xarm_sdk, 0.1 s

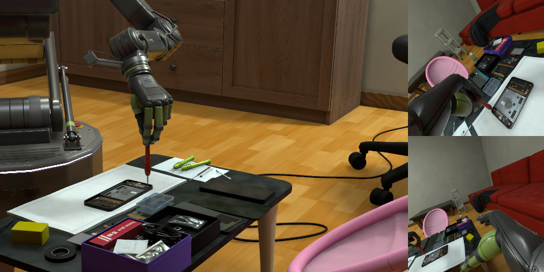R 579 -169 519, 6 86 -50, 97 6 22, 96, tips 15 -12 123, 21 106 124, 4 106 125, -13 107 122, -28 104 102. L 553 300 392, 11 0 -99, -93 -34 -10, 0, tips 13 -40 124, 24 -56 126, 6 -53 125, -11 -43 56, -22 -42 51. Camera 1878 70 796, -93 25 -28, 25 97 2
right.set_servo_cartesian([579.3, -168.8, 519.2, 156.0, -56.8, 114.1])
right.set_gripper_position(850)
right.move_thumb(14.9, -12.0, 123.1)
right.move_index(21.1, 105.6, 124.2)
right.move_middle(3.9, 106.3, 125.3)
right.move_ring(-12.5, 106.7, 121.6)
right.move_little(-28.2, 104.3, 102.2)
left.set_servo_cartesian([552.6, 300.2, 391.7, -174.3, -2.0, -70.1])
left.set_gripper_position(0)
left.move_thumb(12.9, -40.3, 124.4)
left.move_index(24.1, -55.9, 125.7)
left.move_middle(6.3, -53.0, 125.3)
left.move_ring(-10.6, -43.4, 55.8)
left.move_little(-22.1, -41.8, 51.1)

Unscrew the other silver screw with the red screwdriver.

right.set_servo_cartesian([579.5, -168.7, 519.1, 156.0, -56.8, 114.1])
left.set_servo_cartesian([552.3, 298.8, 390.8, -174.6, -1.9, -56.5])
left.move_thumb(16.0, -48.7, 120.8)
left.move_index(22.1, -48.9, 122.7)
left.move_middle(5.3, -50.0, 123.3)
left.move_ring(-10.8, -43.6, 55.5)
left.move_little(-21.6, -41.8, 51.1)
